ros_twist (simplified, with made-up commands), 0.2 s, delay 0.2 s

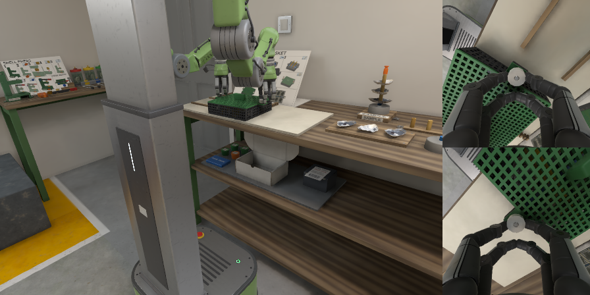R 487 -32 886, 0 0 -100, 64 77 0, 21, tips 16 -19 146, 18 19 145, -18 5 141, -18 -5 141. L 475 230 888, 0 0 -100, 83 56 0, 21, tips 19 19 146, 18 -19 145, -18 -5 140, -18 4 141. Base. Camera -502 -716 1180, 65 65 -40, 69 -72 -6

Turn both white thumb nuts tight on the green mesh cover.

right_twist: {linear: {x: 0.000, y: 0.000, z: 0.000}, angular: {x: -0.01, y: 0.01, z: -0.06}}
right_gripper: {position: 0.006}
right_thumb: {thumb_x: 0.002, thumb_y: -0.001, thumb_z: -0.005}
right_index: {index_x: -0.005, index_y: 0.004, index_z: 0.004}
right_middle: {middle_x: 0.000, middle_y: 0.000, middle_z: 0.000}
right_ring: {ring_x: 0.000, ring_y: 0.000, ring_z: 0.000}
left_twist: {linear: {x: 0.000, y: 0.003, z: -0.002}, angular: {x: 0.00, y: -0.01, z: -0.06}}
left_gripper: {position: 0.007}
left_thumb: {thumb_x: 0.000, thumb_y: 0.000, thumb_z: 0.000}
left_index: {index_x: 0.000, index_y: 0.000, index_z: 0.000}
left_middle: {middle_x: 0.000, middle_y: 0.000, middle_z: 0.000}
left_ring: {ring_x: 0.000, ring_y: 0.000, ring_z: 0.000}
cmd_vel: {linear: {x: 0.000, y: 0.000}, angular: {z: 0.00}}
